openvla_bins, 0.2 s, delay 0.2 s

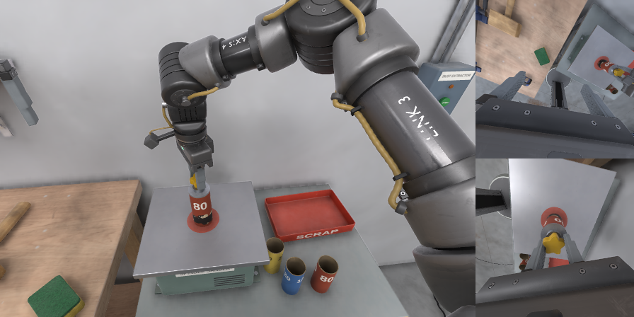R -102 53 589, 0 79 61, -50 -53 69, 35. L -389 -54 355, 0 79 61, 93 -23 30, 110. Base. Camera 754, 0 -79 -61

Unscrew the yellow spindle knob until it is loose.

128 128 128 128 62 78 3 128 128 128 128 128 128 255 128 128 128
